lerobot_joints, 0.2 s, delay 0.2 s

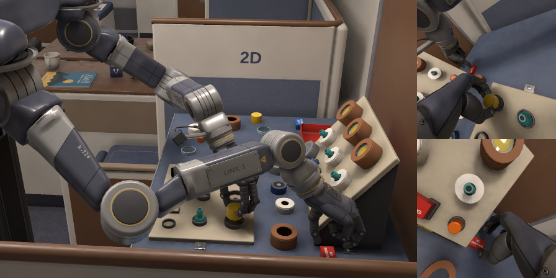R joints 21 59 -60 61 28 -65 35, 680 -157 56, 0 0 -100, 100 -6 0, 42, tips 15 18 124, 24 75 125, 6 75 125, -10 40 66, -21 39 60. L joints 17 53 -77 92 36 -69 28, 483 -61 60, 0 0 -100, -77 64 0, 28, tips 15 -25 124, 24 -68 125, 6 -67 125, -10 -43 56, -22 -42 51. Torso joints 619. Base. Camera 489 -989 699, -6 89 -46, 100 7 0
{"right_j1.pos": 21.5, "right_j2.pos": 58.7, "right_j3.pos": -59.9, "right_j4.pos": 60.7, "right_j5.pos": 27.8, "right_j6.pos": -65.2, "right_j7.pos": 34.9, "right_grip.pos": 44, "right_thumb_x.pos": 14.6, "right_thumb_y.pos": 18.2, "right_thumb_z.pos": 124.3, "right_index_x.pos": 24.1, "right_index_y.pos": 75.1, "right_index_z.pos": 125.4, "right_middle_x.pos": 6.1, "right_middle_y.pos": 75.0, "right_middle_z.pos": 125.1, "right_ring_x.pos": -9.9, "right_ring_y.pos": 40.1, "right_ring_z.pos": 65.9, "right_little_x.pos": -21.3, "right_little_y.pos": 39.0, "right_little_z.pos": 59.7, "left_j1.pos": 16.9, "left_j2.pos": 53.0, "left_j3.pos": -76.6, "left_j4.pos": 91.9, "left_j5.pos": 35.6, "left_j6.pos": -68.7, "left_j7.pos": 27.9, "left_grip.pos": 29, "left_thumb_x.pos": 14.7, "left_thumb_y.pos": -24.7, "left_thumb_z.pos": 124.0, "left_index_x.pos": 24.3, "left_index_y.pos": -67.6, "left_index_z.pos": 125.3, "left_middle_x.pos": 6.3, "left_middle_y.pos": -67.2, "left_middle_z.pos": 125.2, "left_ring_x.pos": -9.9, "left_ring_y.pos": -43.4, "left_ring_z.pos": 55.6, "left_little_x.pos": -21.8, "left_little_y.pos": -41.8, "left_little_z.pos": 51.0, "t1.pos": 619.5, "forward.pos": 0.0, "left.pos": 0.0, "turn_left.pos": 0.0}

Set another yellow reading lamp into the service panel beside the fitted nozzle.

{"right_j1.pos": 21.5, "right_j2.pos": 58.7, "right_j3.pos": -59.9, "right_j4.pos": 60.7, "right_j5.pos": 27.8, "right_j6.pos": -65.2, "right_j7.pos": 34.8, "right_grip.pos": 43, "right_thumb_x.pos": 14.7, "right_thumb_y.pos": 18.3, "right_thumb_z.pos": 124.3, "right_index_x.pos": 24.0, "right_index_y.pos": 75.1, "right_index_z.pos": 125.3, "right_middle_x.pos": 6.0, "right_middle_y.pos": 74.9, "right_middle_z.pos": 125.0, "right_ring_x.pos": -9.9, "right_ring_y.pos": 40.0, "right_ring_z.pos": 65.8, "right_little_x.pos": -21.0, "right_little_y.pos": 39.0, "right_little_z.pos": 59.7, "left_j1.pos": 17.1, "left_j2.pos": 51.3, "left_j3.pos": -77.9, "left_j4.pos": 91.0, "left_j5.pos": 33.5, "left_j6.pos": -67.2, "left_j7.pos": 27.7, "left_grip.pos": 13, "left_thumb_x.pos": 15.3, "left_thumb_y.pos": -40.8, "left_thumb_z.pos": 120.0, "left_index_x.pos": 22.9, "left_index_y.pos": -60.0, "left_index_z.pos": 123.1, "left_middle_x.pos": 5.8, "left_middle_y.pos": -59.4, "left_middle_z.pos": 122.9, "left_ring_x.pos": -10.0, "left_ring_y.pos": -43.6, "left_ring_z.pos": 55.3, "left_little_x.pos": -21.4, "left_little_y.pos": -41.8, "left_little_z.pos": 51.0, "t1.pos": 619.5, "forward.pos": 0.0, "left.pos": 0.1, "turn_left.pos": 0.0}
